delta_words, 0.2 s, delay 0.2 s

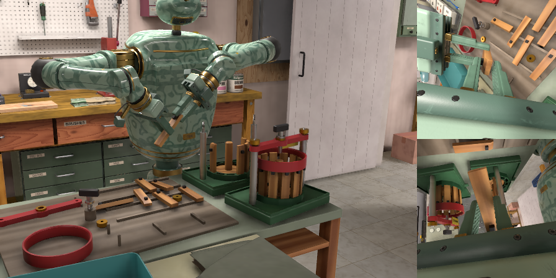R -122 327 1306, 49 74 47, -70 0 72, 24. L -85 291 1340, -61 68 -41, 49 73 48, 20. Base. Camera 570, 0 26 96, 100 -1 0

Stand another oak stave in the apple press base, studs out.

R right 1 up 1 away 1 tipaway 0 open 18 L left 2 down 3 near 1 tipaway 0 close 20 B500500500
